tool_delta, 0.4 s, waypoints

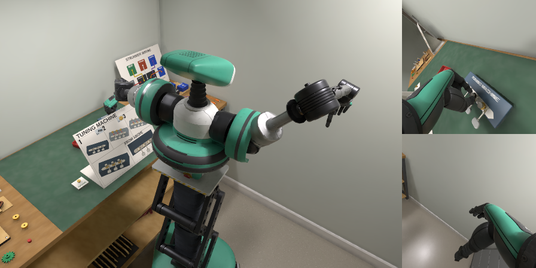R 596 675 989, 0 100 0, 50 0 87, 96, tips 15 -12 123, 21 106 124, 4 106 125, -13 107 122, -28 104 102. L -524 1035 1469, 0 100 0, 85 1 53, 0, tips 15 -37 124, 16 -59 125, 7 -45 63, -10 -43 56, -22 -42 51. Base. Camera 1092, 3 62 78, 100 -5 0

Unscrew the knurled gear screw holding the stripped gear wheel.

R500499500 L500500500500499513501t501497499i501502499m500500500r500500500l500500500 B500500500
